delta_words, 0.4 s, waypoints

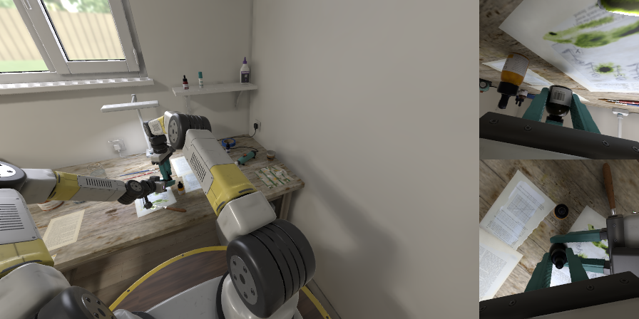R -376 567 741, 0 100 0, -18 0 -98, 28. L -378 612 740, 19 50 85, -98 0 22, 40. Camera 663, 0 54 84, 100 0 0

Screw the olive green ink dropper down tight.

R left 2 down 1 away 1 cw 50 close 3 L right 1 tipaway 0 close 10
